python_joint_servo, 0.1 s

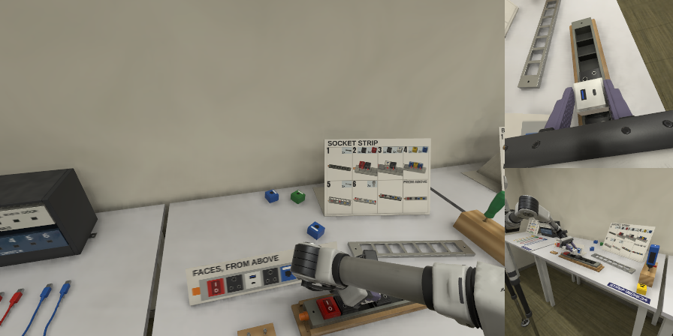R joints 94 111 -114 134 -129 93 136, 521 -365 101, 0 -77 -63, -100 0 0, 43. Torso joints 683. Base. Camera 257 -19 646, 83 -18 -53, -21 -98 0
arm.servo_j([1.635, 1.940, -1.986, 2.334, -2.252, 1.624, 2.375])
arm.gripper.move(0.043)
torso.move(0.683)
base.move(0.000, 0.000, 0.000)

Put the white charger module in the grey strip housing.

arm.servo_j([1.612, 1.909, -2.030, 2.322, -2.290, 1.638, 2.403])
arm.gripper.move(0.033)
